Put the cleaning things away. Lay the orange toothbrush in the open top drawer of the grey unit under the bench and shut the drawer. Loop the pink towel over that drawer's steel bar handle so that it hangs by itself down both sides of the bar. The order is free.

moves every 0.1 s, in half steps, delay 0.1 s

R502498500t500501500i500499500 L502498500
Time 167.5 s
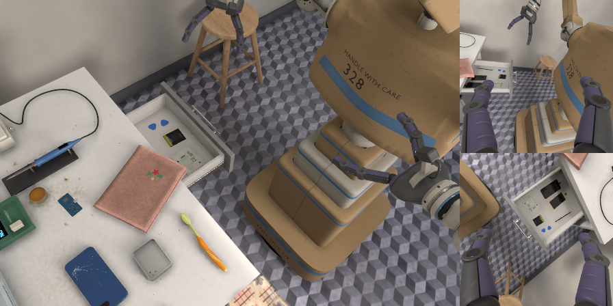C558 R504658432477594474403476497126t500426646i500574647e533592503 L577631339462531587583470547126t500575646i500426647e666605281

R499494494492502497500t500512500i500488500
R494490485481504493500
R490486476472506487500t500510499i500490499
R488486474468508487500t500507499i500490499
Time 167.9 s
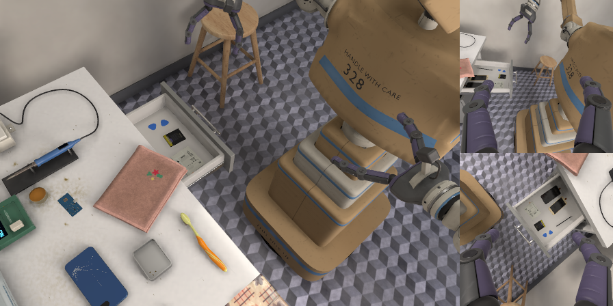C558 R502657428481591464402481502107t500438646i500561647e531597506 L577632339462531587583470547126t500575646i500426647e666605281

R488486472466508486500t500506500i500489500
R489486470464508486500t500505500i500488500
R489486470464506486500t500506500i500488500
R489486470466508486500t500507500i500488500
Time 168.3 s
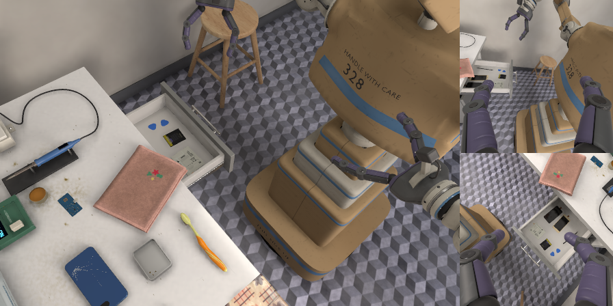C558 R500654422488581443401493511085t500446646i500547647e526613511 L577632339462531587583470547126t500575646i500426647e666606281

R489486468466508486500t500508500i500488500
R489488466466508486500t500508500i500488500
R490490462466506485500t500508500i500494500e469598477
R488492458466506485500t500508500i500495500e481582481
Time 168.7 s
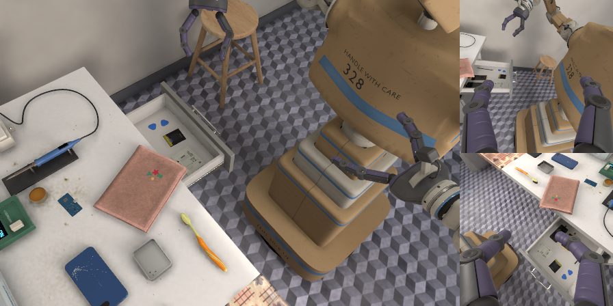C558 R497652413493566425402507516062t500456646i500534647e519634508 L576632339462531587583470547126t500575646i500426647e666606281

R489494454468506485500t500510500i500496500e492562487
R488494447466508483500t500504500i500499500e496558487
R489496444466508483500t500509499i500484497e495556483
R490498438466506483500t500505500i500499500e492560474
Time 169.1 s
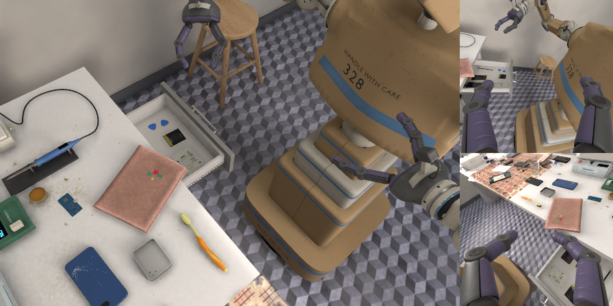C558 R494651403496548412404524517047t500465646i500529646e518646505 L577632339462531587583470547126t500575646i500426647e666605281

R491500428466504483500t500504500e488562464
R493504418467504481500i500506501e483566451
R498510409469502481500e482574434
R506516400475500482500e481576418
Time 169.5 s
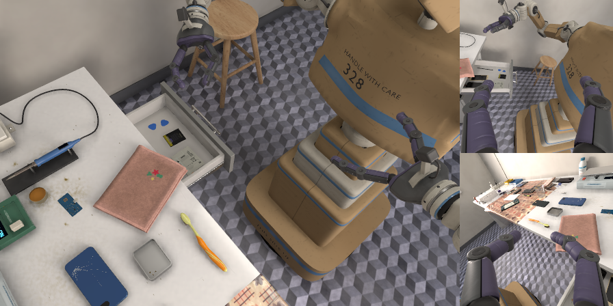C558 R492652386500527404409540512044t500469646i500530647e515659496 L576632339462531587583470547126t500575646i500426647e666605281

R513520393480496485500
R519526394488494488500
R524530397493494493500
R528536397499492496500e483516418
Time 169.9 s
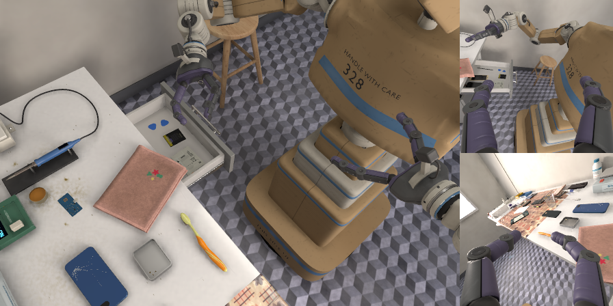C558 R495657364506517402413550504045t500469646i500530647e511671477 L576632339462531587583470547126t500575646i500426647e666605281

R532540400504490501500e469476438
R533544406509488506500e459446449
R530550410514488512500e456430443
R528554415518488517500e461424429
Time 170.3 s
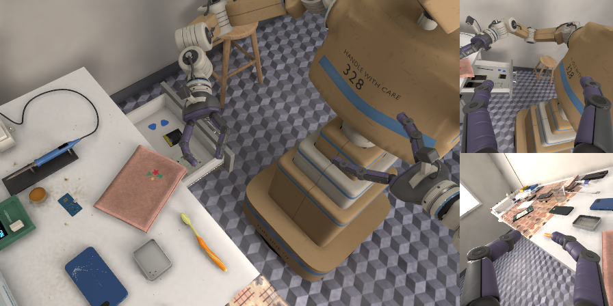C558 R502667343514523404412548499045t500469646i500530647e504663464 L577632339462531587583470547126t500575646i500426647e666605281

R522552425521490523500e468418422
R514548435524490528500e478420422
R504542450523492532500e488424425
R496538459523494534500e495428428
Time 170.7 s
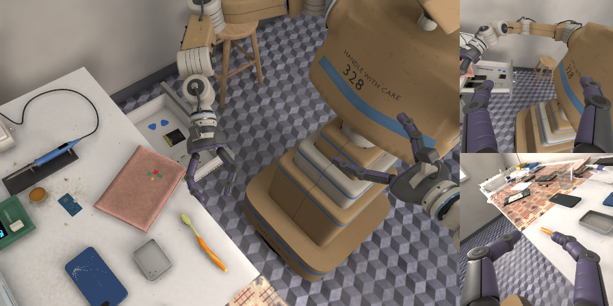C558 R505678329515539409405531498045t500469646i500530647e499647449 L577632339462531587583470547126t500575646i500426647e666606281

R491532466521496534500e502432434
R491532470521496534500e509440431
R490528472519496531500e515448433
R492526474518498529500e518460434
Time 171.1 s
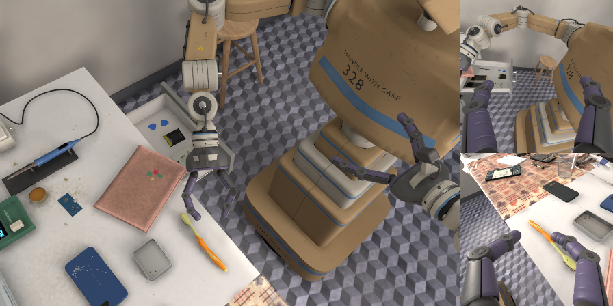C558 R503686322508555417400509497045t500469646i500530647e501635436 L577632339462531587583470547126t500575646i500426647e667606281

R495516483513498520500e517472456
hold
L501498504
hold
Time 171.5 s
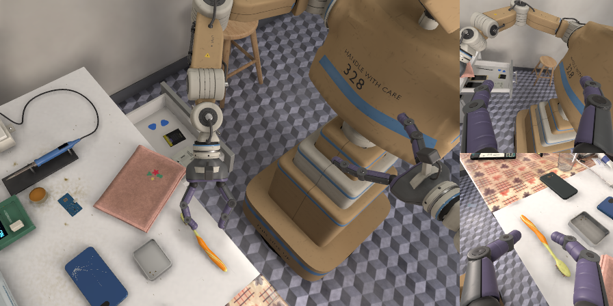C558 R502688320503560420400500496045t500469646i500530647e502631430 L577632339462531587583470547126t500575646i500426647e667605281

hold
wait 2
R503494505
hold
hold
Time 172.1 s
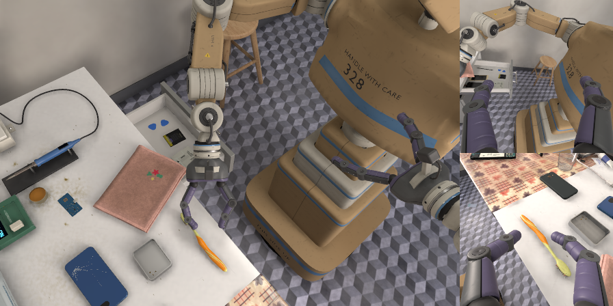C558 R502688320503560420400500496045t500469646i500530647e502631431 L577632339462531587583470547126t500575646i500426647e667605281

hold
R495512493
R492526485500502502500
R491538480
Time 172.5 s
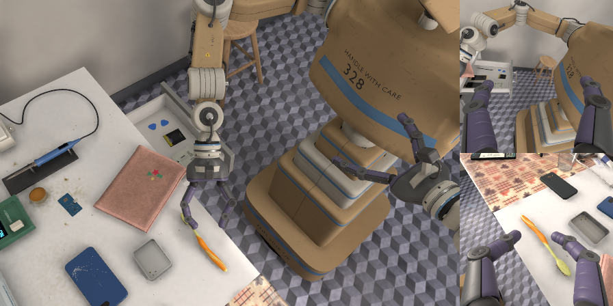C558 R502690319503560420400500496045t500469646i500530647e503632428 L577632339462531587583470547126t500575646i500426647e667605281

R491542480
R495540483e516516462
R500532486e515512468
R501516494e509508479
